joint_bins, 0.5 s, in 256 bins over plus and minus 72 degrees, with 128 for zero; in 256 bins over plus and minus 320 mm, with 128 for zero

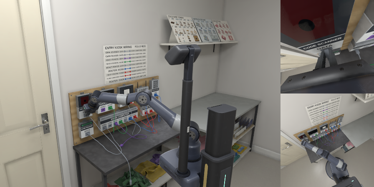R joints -48 60 27 -24 58 39, 632 513 259, 63 18 -76, 26 -96 -1, 15. Torso joints 442. Base. Camera -827 844 820, 85 -46 -27, -48 -88 0

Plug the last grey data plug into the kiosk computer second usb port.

128 128 129 128 127 128 60 128 128 128 128
